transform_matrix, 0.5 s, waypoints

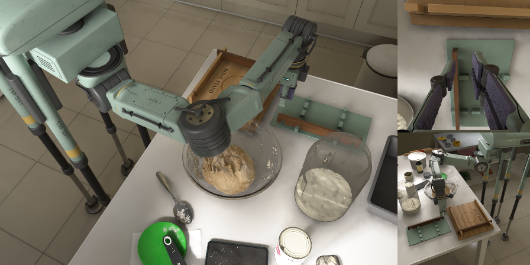R 601 341 104, -1 0 -100, -18 98 0, 24. Base. Camera 854 -354 912, -39 44 -81, 80 60 -6
matrix: -0.984 -0.177 -0.006 0.601 -0.178 0.984 0.001 0.341 0.006 0.002 -1.000 0.104; gripper: 0.024
base: 0.000 0.000 0.000

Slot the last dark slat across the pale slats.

matrix: -0.989 -0.151 0.004 0.625 -0.151 0.989 -0.004 0.328 -0.003 -0.005 -1.000 0.099
